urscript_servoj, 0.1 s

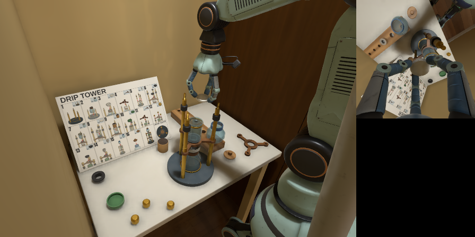R joints 9 -10 115 1 65 -105, 330 -54 313, 1 -1 -100, -9 100 -1, 39, tips 0 -18 145, 29 17 146, -27 15 146. Torso joints 217. Base. Camera 15 539 659, 48 -67 -56, -80 -60 4
servoj([0.1653, -0.1722, 2.0042, 0.0259, 1.1270, -1.8345])
rq_move(185)
set_thumb([0.000, -0.018, 0.145])
set_index([0.029, 0.017, 0.146])
set_middle([-0.027, 0.015, 0.146])
set_torso([0.217])
set_base([0.000, 0.000, 0.0000])

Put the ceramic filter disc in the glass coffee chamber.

servoj([0.0359, -0.1758, 2.0803, 0.0114, 1.0586, -1.6213])
rq_move(212)
set_thumb([0.000, -0.012, 0.143])
set_index([0.018, 0.011, 0.142])
set_middle([-0.017, 0.012, 0.143])
set_base([0.000, 0.000, -0.0001])
